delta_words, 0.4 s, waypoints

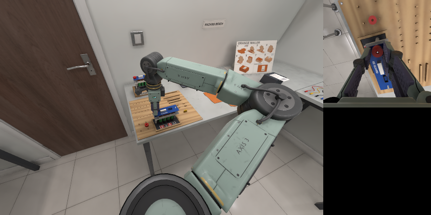R -33 407 399, 0 100 0, -9 0 100, 24. Base. Head 4 44. Camera 519, 0 70 72, 100 0 0

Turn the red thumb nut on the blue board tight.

R right 0 ccw 51 B500500500 E499500
